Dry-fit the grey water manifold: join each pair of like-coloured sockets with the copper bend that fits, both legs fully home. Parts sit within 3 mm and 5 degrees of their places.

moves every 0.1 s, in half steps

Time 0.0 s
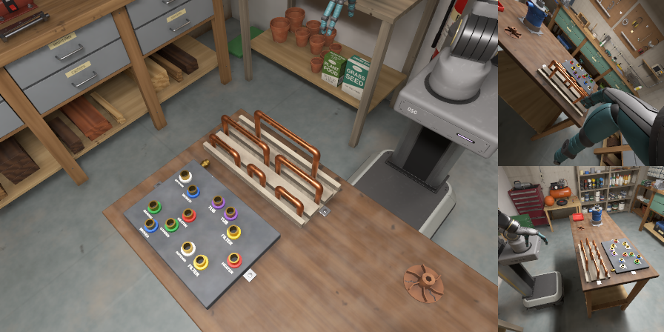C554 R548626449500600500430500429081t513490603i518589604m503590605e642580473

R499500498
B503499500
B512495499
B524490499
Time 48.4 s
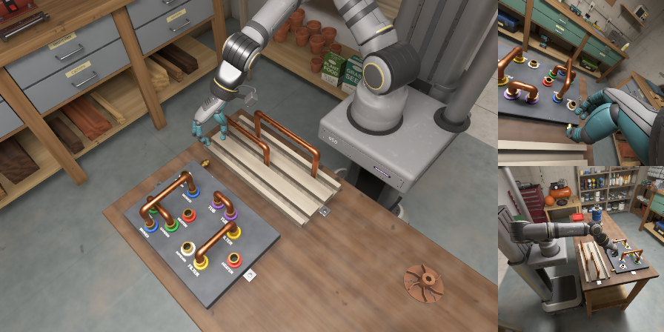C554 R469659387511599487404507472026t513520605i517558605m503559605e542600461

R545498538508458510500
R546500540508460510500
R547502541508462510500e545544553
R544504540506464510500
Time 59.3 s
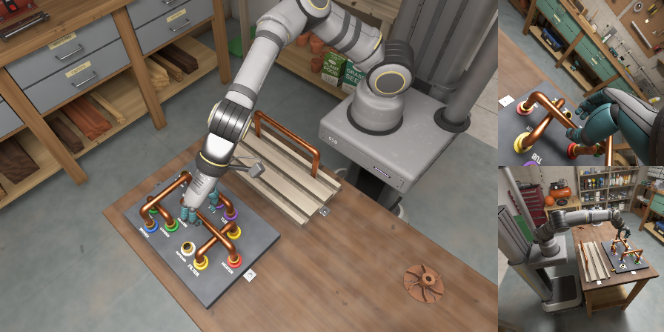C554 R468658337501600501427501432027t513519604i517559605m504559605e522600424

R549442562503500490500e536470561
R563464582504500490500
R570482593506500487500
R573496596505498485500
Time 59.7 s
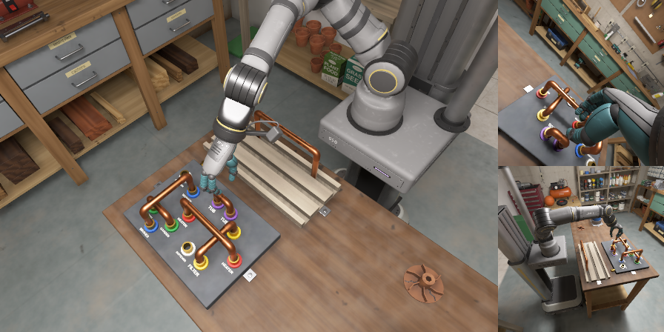C554 R479651352507600503427507432027t513519604i517558605m504559605e530594437

R574500597507498484500
R574502597507498484500e558500584
R574500597507500484500e560510584
R574500597505500485500e562518585
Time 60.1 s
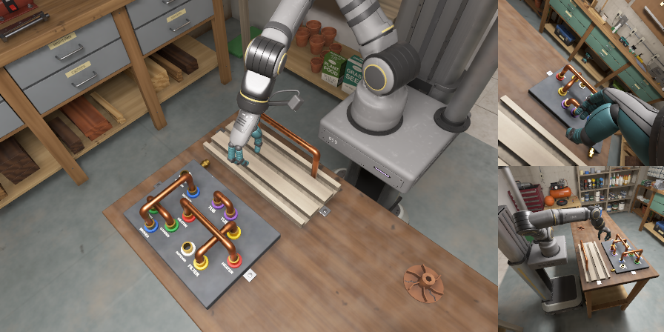C554 R493652370516598507429516432027t513519604i517558605m504559605e541593452

R574500597505500485500e567524581
R569502591506498487500e567530574
R563506582506500489500e565534564
R554510569504500490500
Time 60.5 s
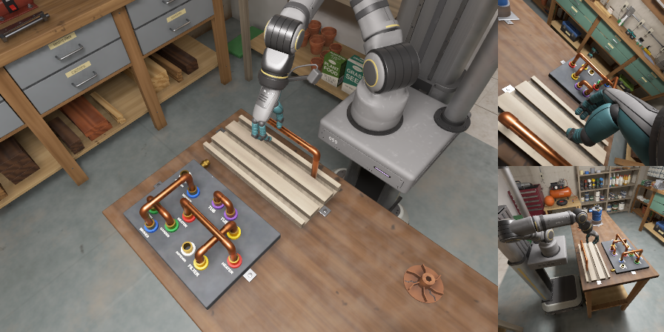C554 R505652387523597509430523432027t513519604i517558605m504559605e553598466

R541512554
R528516536502500495500
R515516520
R506512509
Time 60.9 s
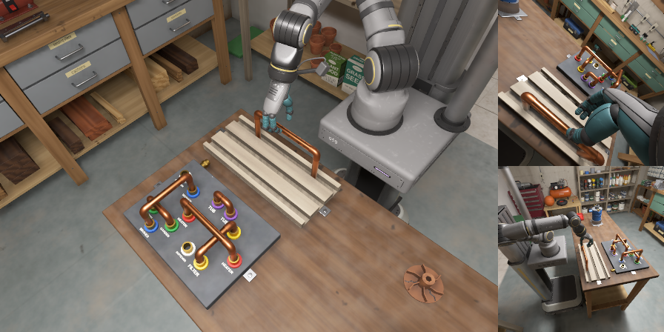C554 R511655393525596510431525432027t513519604i517558605m504559605e561602472

R501508502
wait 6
R497500499
hold
hold
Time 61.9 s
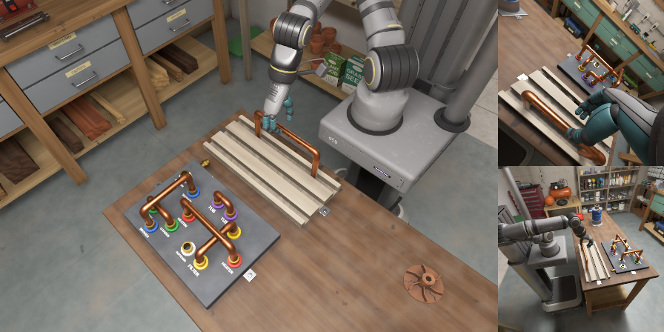C554 R511655394525596510431526432027t513519604i517558605m504559605e561602472

R500512500
R503524503499498498500
R504532505
R505534507e503508507
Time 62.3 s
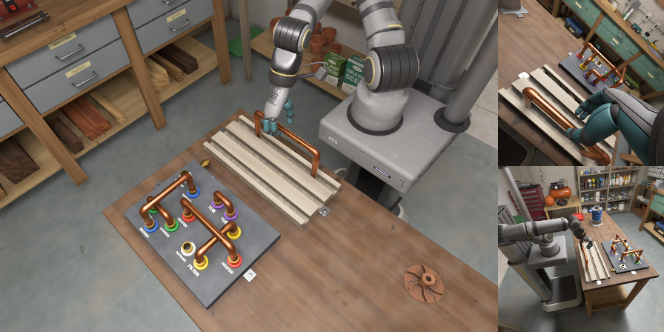C554 R511659394526596510432526432027t513519604i517558605m504559605e561603472

R504530505e502506506
R503524503e501504504
R503514501e501502502
Re500502500
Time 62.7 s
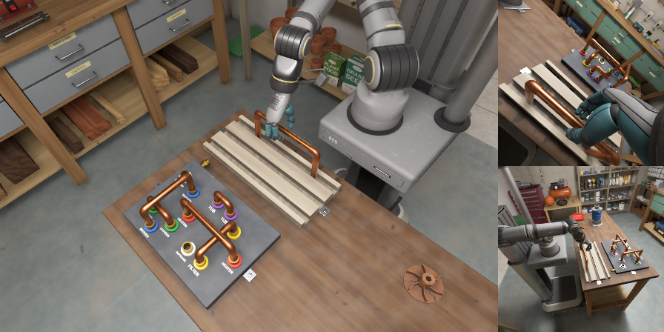C554 R512664395526596510432526432027t513519604i517558605m504559605e561604473

hold
hold
Rt501510500i500490500m500490500
hold
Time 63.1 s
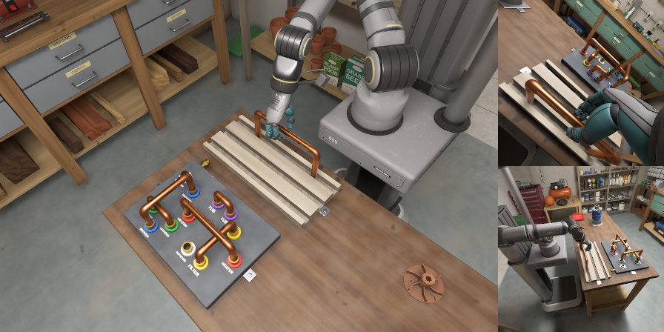C554 R512664395526596510432526432023t513521604i517557606m504557605e561604473

hold
Rt500505501
Rt500509500i501495499m500496500
Rt500512498i501493498m500494499
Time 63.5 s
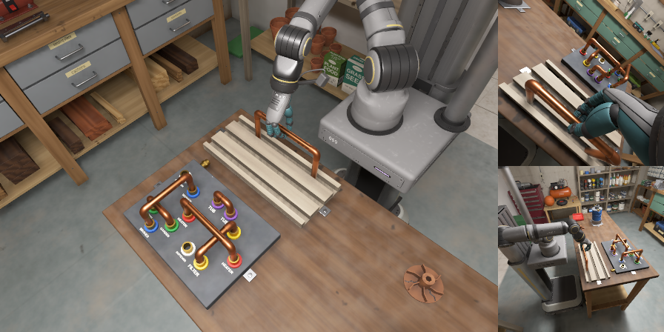C554 R512664395526596510432526432012t514526606i518551606m504551606e561604473

Rt500515496i500492497m500492498
Rt500517494i499491496m500492496
Rt500515494i498490496m500491495
Rt499514494i498489496m500491494
hold
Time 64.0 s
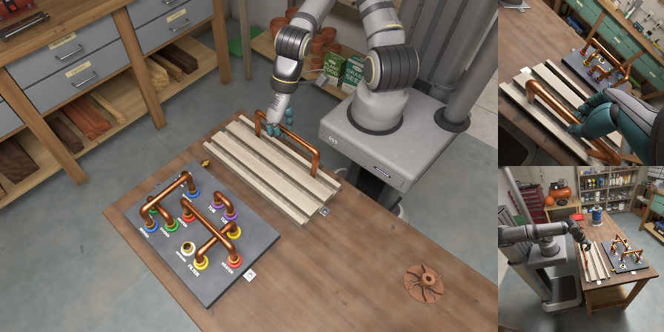C554 R512664395526596510432526432011t512525605i517549605m502549605e561604473

hold
hold
R497480499
R497460499
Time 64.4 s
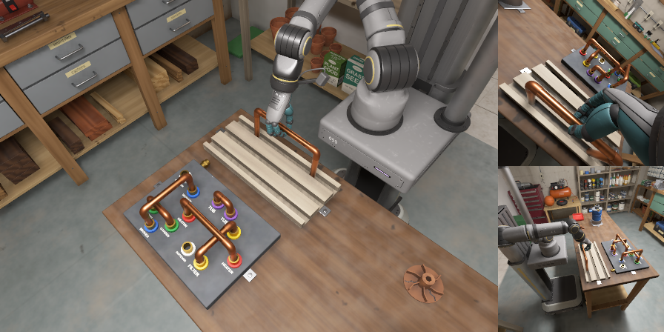C554 R512662395526596510432526432011t512525605i516548605m502548604e562604473

R497436499500504500500
R500418500502508499500e507492497
R499396498502512499500e506486493
R494386496500514500500e501480487
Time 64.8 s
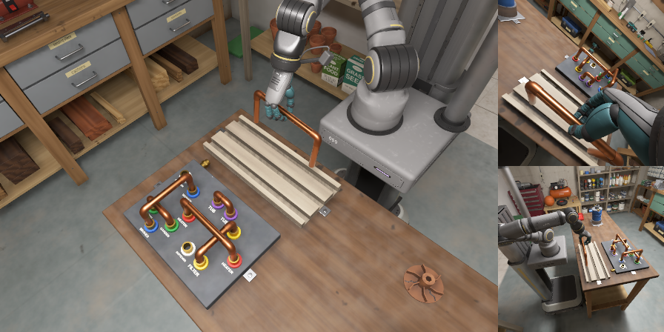C554 R512646395526596509428526436011t512525605i516548605m502548604e563602473

R477388486500516500500e488464470
R456402470499518498500e472452453
R429432453501520497500e454444434
R411462441501522497500e443446422
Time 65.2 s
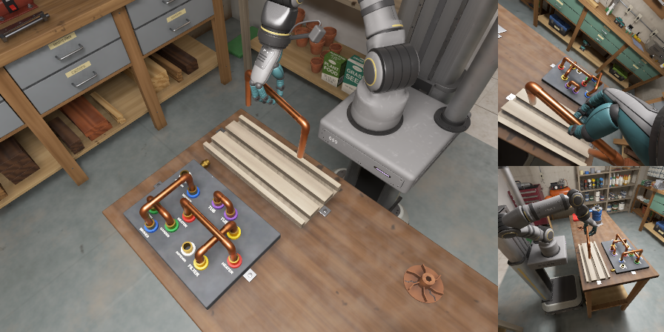C554 R505631391528596507422527443011t512525605i516548605m502548604e559594465

R400484435500522500500e440452414
R395496432500524500500e438462411
R395500432501524502500e435474410
R395502432501524502500e429490410
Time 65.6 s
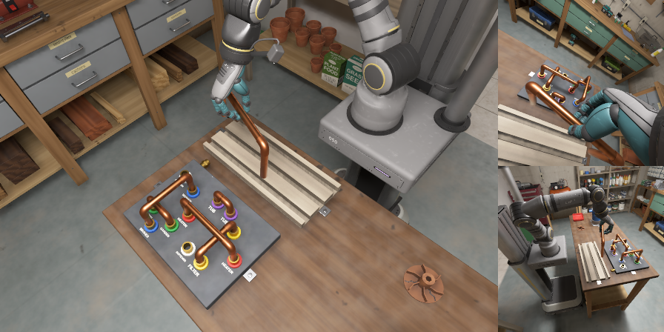C554 R485629377530595503414528457011t512525605i516548605m502548604e547587448

R395502432499522503500e425508412
R393502433498522501500e421524411
R393502433500522500500e419538406
R395506432501522502500e420550399
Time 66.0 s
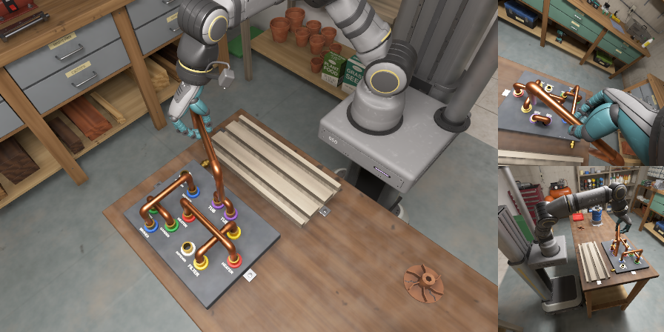C554 R466628364530595498409528469011t512525605i516548605m502548604e532590431

R400522435501522502500
R410544442501520502500
R433570458501518502500
R459586473503516501500
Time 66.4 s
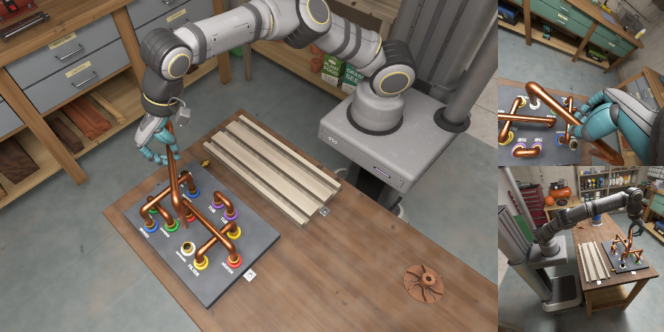C554 R451637354530595494406528481011t512525605i516548605m502548604e521602414

R481586490501512502500
R495574498500508500500
R498552501
R500534500500504500500
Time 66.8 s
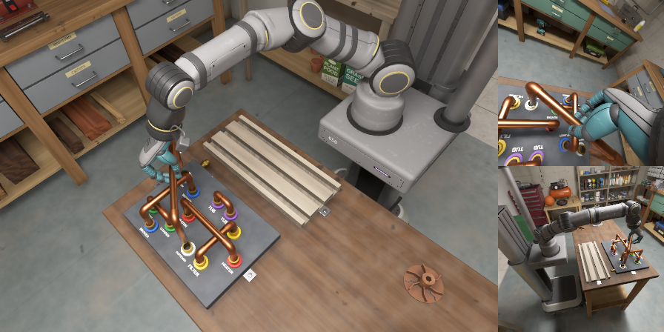C554 R449649353529595493405528485011t512525605i516548605m502548604e519605415

R500518500
R501508502
hold
hold
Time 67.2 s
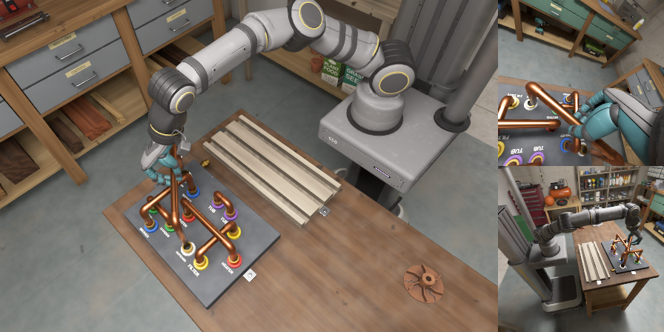C554 R449651353529595493405528486011t512525605i516548605m502548604e519605415

hold
hold
hold
hold
R503498501
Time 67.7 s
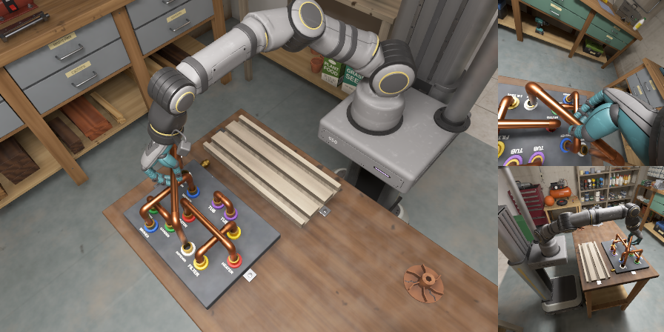C554 R449651353529595493405528486011t512525605i516548605m502548604e519605415

hold
hold
hold
R498504501497500497500
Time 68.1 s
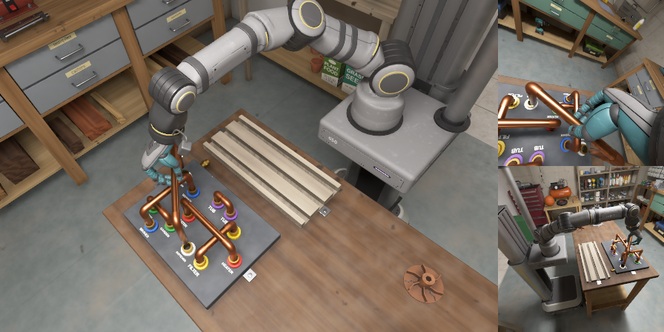C554 R450651353529595493405528486011t512525605i516548605m502548604e519605416

R498510501493500494500
R498512501491500493500
R498510501491500495500
R498510501
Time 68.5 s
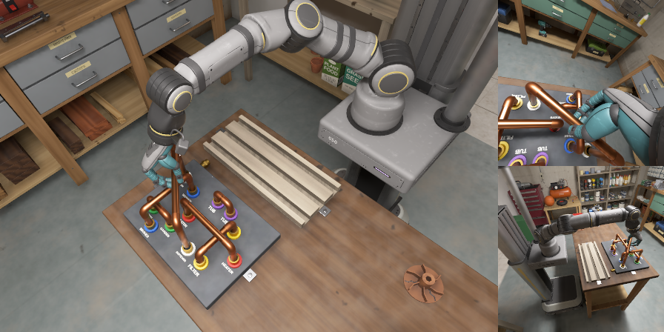C554 R450653353532594488406531485011t512525605i516548605m502548604e518606417

R498510501
R500512500
R500514500
R500518500
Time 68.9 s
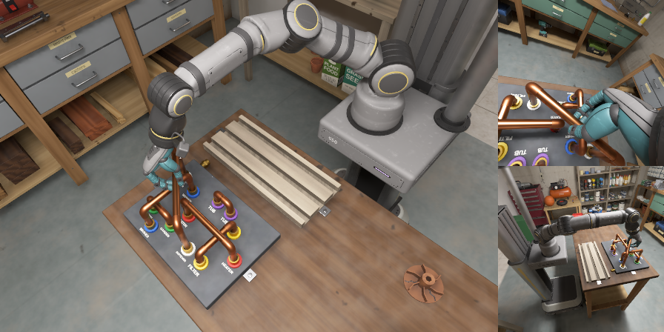C554 R449656353533594487406531485011t512525605i516548605m502548604e517607418

R500518500
R500518500
R501514502
R501510502
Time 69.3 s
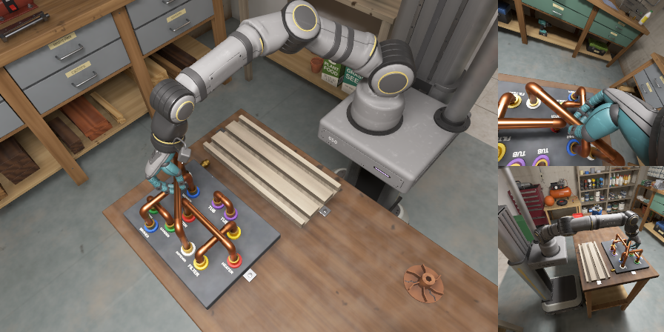C554 R449660353533594488406531485011t512525605i516548605m502548604e517608418

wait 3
R500500500t499503500i501500501m501501501
Rt501500500i500499500m500499500
Rt500499500i500501500m500501500
Rt500499499i499501499m499501499
Rt500499499i500502499m500502499
R500498500t500498500i500503500m500503500
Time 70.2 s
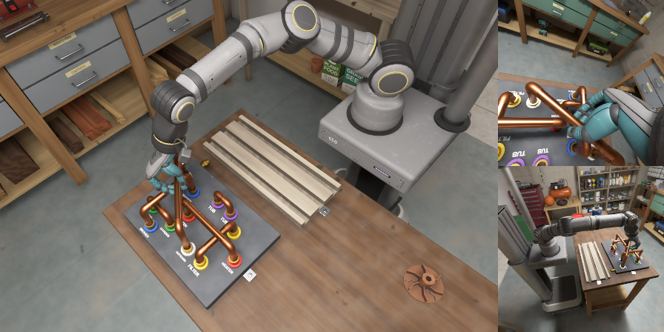C554 R449660353533594488406531485015t512522605i516550605m502550604e517608419

R497488499t500495500i500508500m500508501
R493474499t500497500i501507500m501507501
R488456498m501506501
R489440500
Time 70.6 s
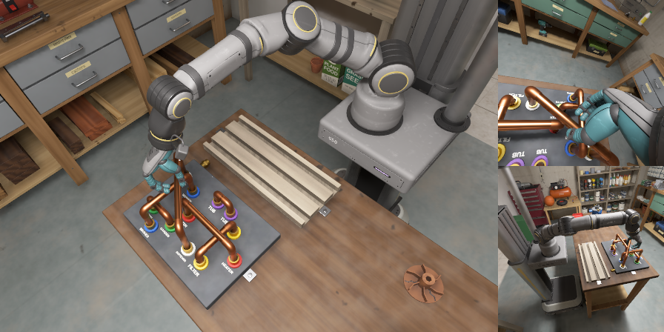C554 R449657353533594488406531485025t512519605i517557605m503557605e517608417

R508424510i500501500
R533416519t501501500
R557424529
R567442531
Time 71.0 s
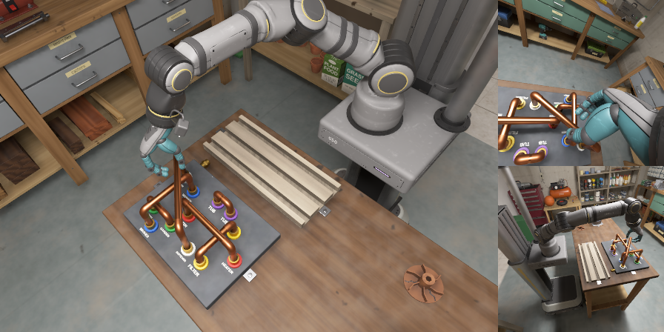C554 R453642356532594487406530485026t513520605i517558605m503559605e521602420

R564460530
R555472523
R539480517
R525488509
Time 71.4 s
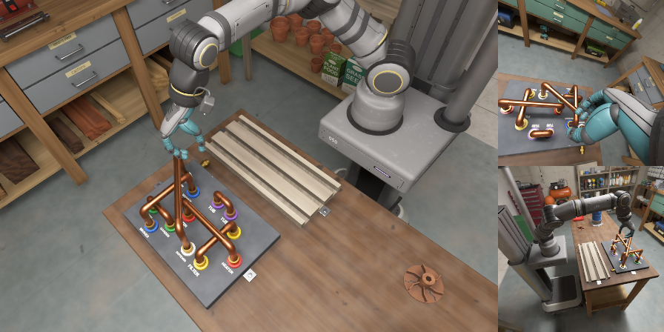C554 R463636361532594487406530485026t513520605i517558605m503559605e528594428

R513492506
hold
hold
R500500500
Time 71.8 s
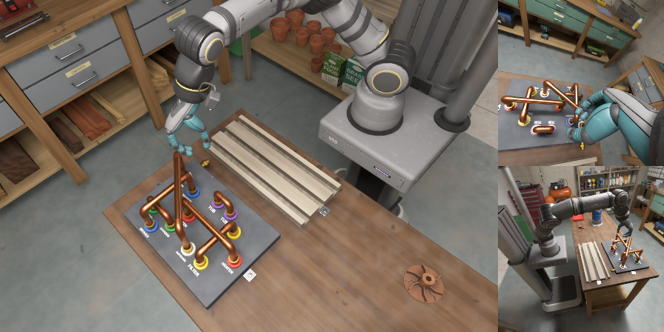C554 R465635361533594487406531485026t513520605i517558605m503559605e529592429

hold
hold
hold
hold
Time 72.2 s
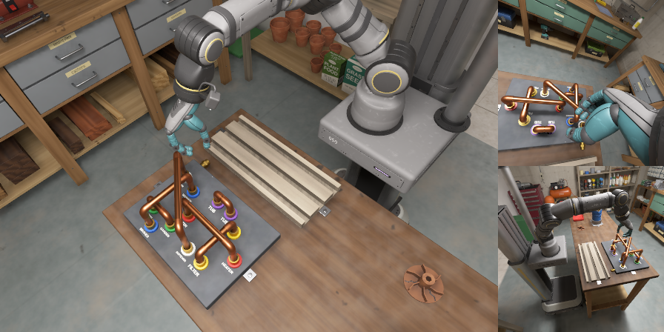C554 R465635361533594488406531485026t513520605i517558605m503559605e529592429

hold
hold
hold
hold
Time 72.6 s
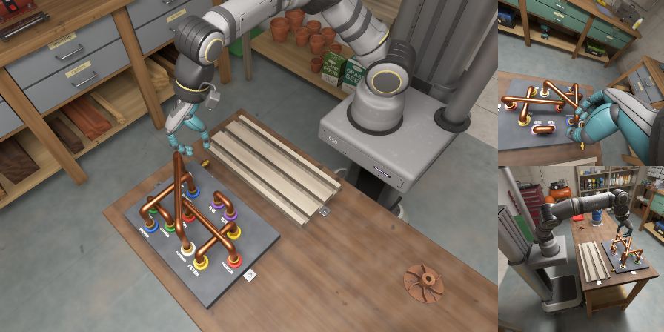C554 R465635361533594488406531485026t513520605i517558605m503559605e529592429

done
